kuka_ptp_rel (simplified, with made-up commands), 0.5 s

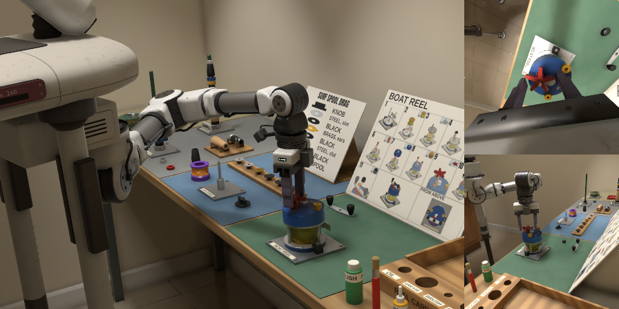R joints -36 95 77 119 79 99 162, 620 -168 131, 0 1 -100, 92 40 0, 61. Torso joints 594. Camera -443 -1269 744, 60 74 -31, 76 -65 -8

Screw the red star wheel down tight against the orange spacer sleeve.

PTP_REL {A1 -0.17, A2 0.74, A3 0.49, A4 -0.03, A5 -0.49, A6 -0.84, A7 -11.44}
GRIP(71.6)
